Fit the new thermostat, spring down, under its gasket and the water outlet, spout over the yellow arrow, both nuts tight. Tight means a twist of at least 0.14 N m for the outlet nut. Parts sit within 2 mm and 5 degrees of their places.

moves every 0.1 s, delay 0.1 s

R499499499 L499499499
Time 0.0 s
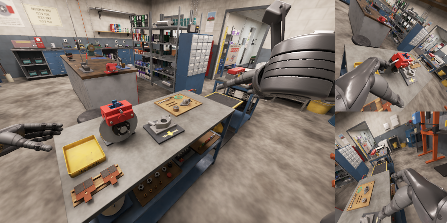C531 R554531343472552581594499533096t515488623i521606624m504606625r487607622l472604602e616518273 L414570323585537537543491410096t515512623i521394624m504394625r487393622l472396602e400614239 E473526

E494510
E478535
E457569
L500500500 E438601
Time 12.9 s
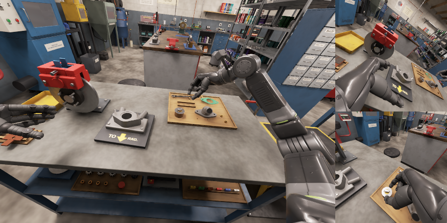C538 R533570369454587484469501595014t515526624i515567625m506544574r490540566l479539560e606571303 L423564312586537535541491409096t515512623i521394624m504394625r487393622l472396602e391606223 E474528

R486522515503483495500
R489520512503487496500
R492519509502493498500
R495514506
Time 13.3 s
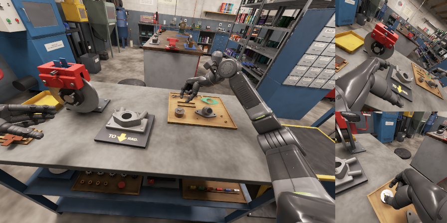C538 R528580376464591478448501586014t515526624i515567625m506544574r490540566l479539560e596575309 L423564311586537535541491409096t515512623i521394624m504394625r487393622l472396602e391606223 E474528

R497507502
hold
hold
hold
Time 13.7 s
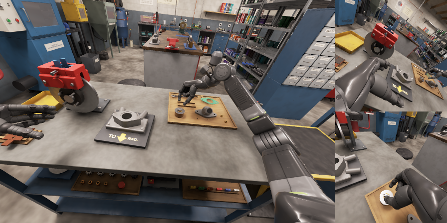C538 R527584378465591478447500585014t515526624i515567625m506544574r490540566l479539560e595576310 L423564311586537535541491409096t515512623i521394624m504394625r487393622l472396602e391606223 E474528

hold
hold
R500497498
hold
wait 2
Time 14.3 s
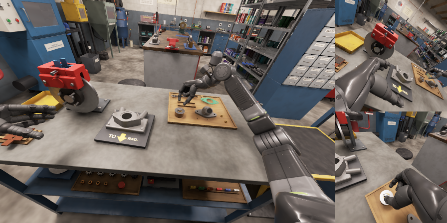C538 R527584377465591478447500585014t515526624i515567625m506544574r490540566l479539560e595576310 L423564311586537535541491409096t515512623i521394624m504394625r487393622l472396602e391606223 E474528

R500508499
R499517500500501500500
R499524500
R500523500501501500500
R500519499501501500500e505505495
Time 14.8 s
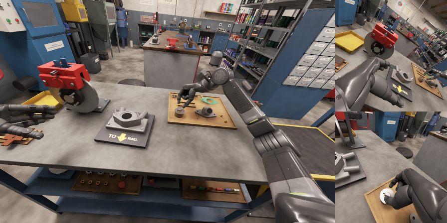C538 R526589378465591478448500585014t515526624i515567625m506544574r490540566l479539560e596578309 L423564311586537535541491409096t515512623i521394624m504394625r487393622l472396602e391606223 E474528

R500513499
R500506498
R499502499
hold
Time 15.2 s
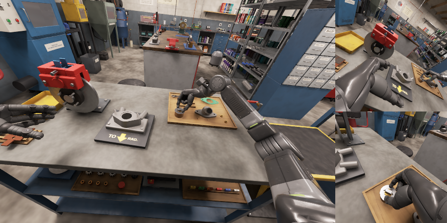C538 R527596378465591479449500586014t515526624i515567625m506544574r490540566l479539560e597580307 L423564311586537535541491409096t515512623i521394624m504394625r487393622l472396602e391606223 E474528

hold
hold
Rt500505500i500495500
hold
Rt500505500i500495500
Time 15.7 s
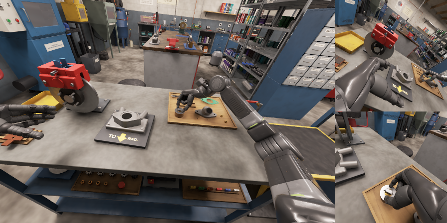C538 R526596378465591479449500586011t515529624i515565626m506544574r490540566l479539560e597580307 L423564312586537535541491409096t515512623i521394624m504394625r487393622l472396602e391606223 E474528

Rt500504500i500495500
Rt499504500i500495500
Rt500504500i501495500
Rt500504500i501494500
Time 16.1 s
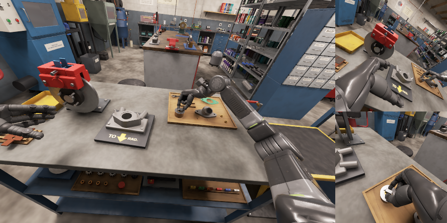C538 R526596378465591479449500586003t515534624i516559626m506544574r490540566l479539560e597580307 L423564312586537535541491409096t515512623i521394624m504394625r487393622l472396602e391606223 E474528

Rt500502499i500496499
Rt500509497i501490496m500500498r500500498l500500498
Rt501515494i502485493m500500497r500500497l501500497
R500496498t502518494i503483493m500500497
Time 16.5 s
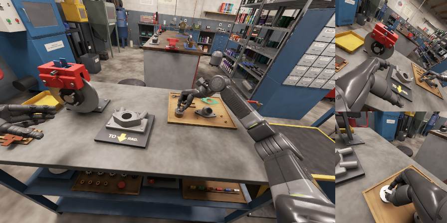C538 R526596378465591479449500586002t515534624i516558626m506544574r490540566l479539559e597580307 L423564312586537535541491409096t515512623i521394624m504394625r487393622l472396602e391606223 E474528

R500490498m500500497r500500497l501501497
R500483499i503482493m500500497r500500497
R500478499m500500497l500500498
R500477499m500500497r500500497l500500498
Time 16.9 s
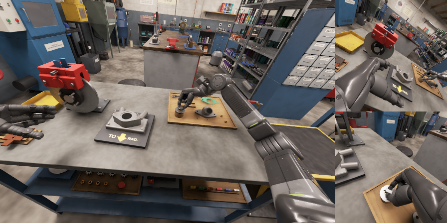C538 R526592378465591479449500586001t515536624i516558626m506544570r490540562l479540555e597579308 L423564311586537535541491409096t515512623i521394624m504394625r487393622l472396602e391606223 E474528

R500479499
R500485499m500500497r500501497l500501498
hold
Rm500500497r500501498l500501498
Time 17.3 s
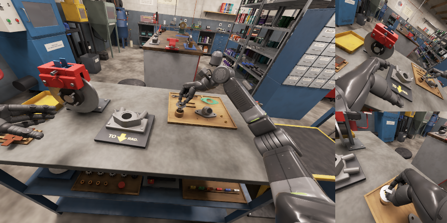C538 R526586378465591479449500586001t515536624i516558626m507544567r490540559l479540553e596577309 L423564311586537535541491409096t515512623i521394624m504394625r487393622l472396602e391606223 E474528

hold
Rm500501498r499501499
R498497498
R488492493500503500500
R475487487500507500500m500500499r500501499l500501499
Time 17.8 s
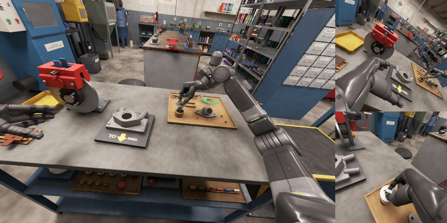C538 R525585377464591479450500586001t515536624i516559626m507545564r490541557l478541551e595576310 L423564311586537535541491409096t515512623i521394624m504394625r487393622l472396602e391606223 E474528

R463482481501510500500
R456480478501512500500
R453480477501513501500
R452481476501513501500
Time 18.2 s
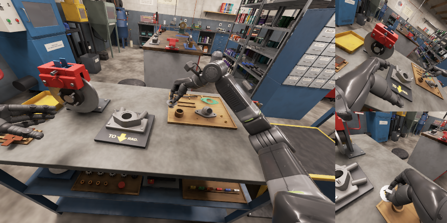C538 R511579371462591485461499592001t515536624i516559626m507545563r490542556l478542551e592576312 L423564311586537535541491409096t515512623i521394624m504394625r487393622l472396602e391606223 E474528

R453483476501514501500
R452484476501514500500
R452486476501514500500e459492516
R450487475501514500500e454490515
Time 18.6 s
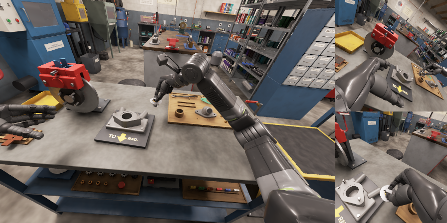C538 R490572362459591495482497598001t515536624i516558626m507545563r490542556l478542551e576574319 L423564311586537535541491409096t515512623i521394624m504394625r487393622l472396602e391606223 E474528

R451492476501515500500
R452497475501516500500
R458506478501515500500
R465512482501512500500
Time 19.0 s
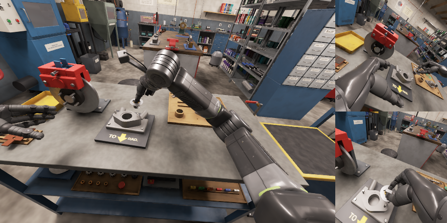C538 R473571354459591503500496600001t515536624i516559626m507545563r490542556l478542551e562572323 L423564312586537535541491409096t515512623i521394624m504394625r487393622l472396602e391606223 E474528

R478518489501507500500
R489518494
R498512498
R501504499
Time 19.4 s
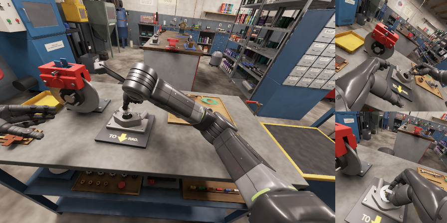C538 R465578351460591508509495599001t515536624i516559626m507545563r490542556l478542551e551575323 L423564312586537535541491409096t515512623i521394624m504394625r487393622l472396602e391606223 E474528

hold
R501499499
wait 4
R502499500
hold
hold
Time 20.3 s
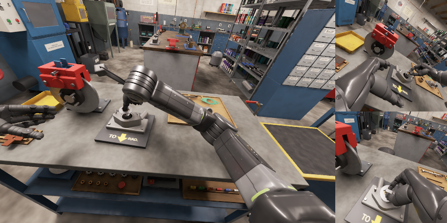C538 R465578351459591508508495600001t515536624i516559626m507545563r490542556l478542551e551576323 L423564312586537535541491409096t515512623i521394624m504394625r487393622l472396602e391606223 E474528

R501499499
hold
R500500499t501515495i504481493r500501500
R500502499501501498500
R500504499
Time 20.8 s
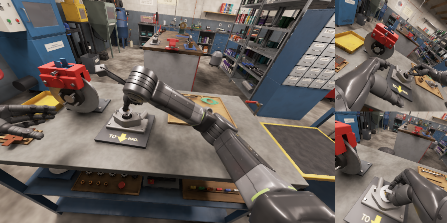C538 R465579351460591508509495599001t515536624i519558626m507545563r490543556l478542551e551576323 L423564312586537535541491409096t515512623i521394624m504394625r487393622l472396602e391606223 E474528

R500504499501501498500
R501504499
R501504499
R501504499t504515495i499482492
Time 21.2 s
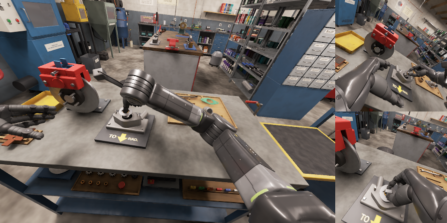C538 R465581351462592509510494599000t514536624i520558626m507545563r490543556l478542551e551576323 L423564312586537535541491409096t515512623i521394624m504394625r487393622l472396602e391606223 E474528

R501504499
R501504499e503500500
R501504499
R501504499
